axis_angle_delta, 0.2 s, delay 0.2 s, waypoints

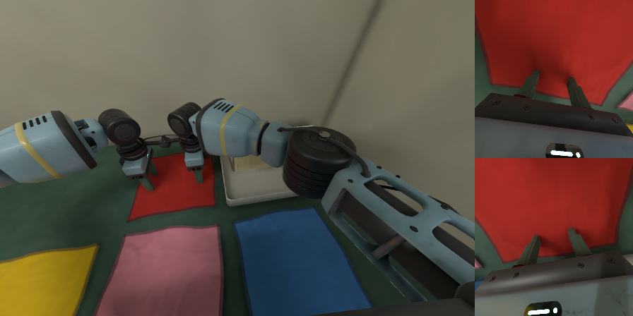R 584 91 13, 0 1 -100, 99 10 0, 55. L 567 245 13, 0 0 -100, -99 -12 0, 55. Base. Head -5 45. Camera 217 -7 441, 70 -6 -71, -9 -100 0

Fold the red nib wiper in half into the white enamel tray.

right position: 0.0 0.0 -0.2; rotation: -0.04 -0.99 0.14 0.5; gripper: 5.0
left position: 0.0 0.0 -0.1; rotation: -0.07 1.00 0.02 0.1; gripper: 5.0
base: 0.0 0.0 0.0
head: 0.2 0.0
